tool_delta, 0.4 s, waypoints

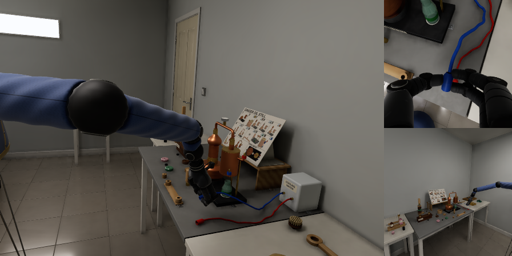R 90 552 998, 24 92 32, 59 12 -80, 10, tips 0 -18 158, 15 15 159, -15 14 158. Base. Camera 656, 2 23 97, 100 -7 0

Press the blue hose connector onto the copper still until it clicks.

R541518468512530485490t500527481i500478487m500479488 B500500500
